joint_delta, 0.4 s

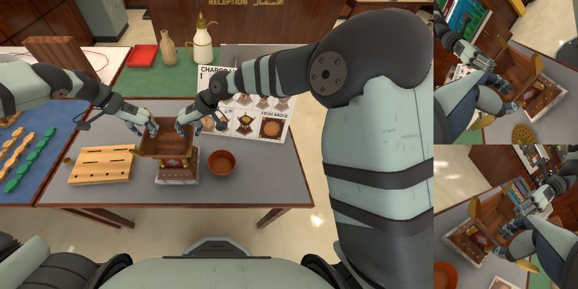R joints 138 -12 17 89 -37 -26 -46, 469 88 222, 1 2 -100, 0 100 2, 26, tips 13 20 104, 20 58 105, 6 58 105, -8 34 55. L joints 143 45 25 100 22 -50 -111, 467 233 221, 2 1 -100, 0 100 1, 26, tips 12 -20 104, 20 -58 105, 5 -59 105, -8 -34 55. Torso joints 695. Base. Head 0 55. Camera 128 3 657, 57 0 -82, 0 -100 0

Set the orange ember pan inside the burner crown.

R642588462601493455538501t500500500i500500500m500500500r500500500 L526423588520528553685501t500501500i500500501m500499500r500500500 B500500500 E499500
